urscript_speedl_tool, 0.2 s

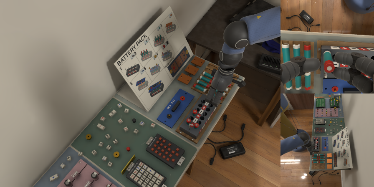R 244 1001 616, -4 100 -5, -59 -6 -80, 23, tips 0 -24 159, 15 22 160, -15 22 160. Base. Camera 1092, -8 83 55, 100 9 0

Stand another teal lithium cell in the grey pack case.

speedl(in_tool([-0.008, 0.002, 0.001, 0.00, 0.00, 0.00]), a=5)
rq_move(216)
set_thumb([0.000, 0.000, 0.000])
set_index([0.000, 0.000, 0.000])
set_middle([0.000, 0.000, 0.000])
set_base([0.000, 0.000, 0.00])
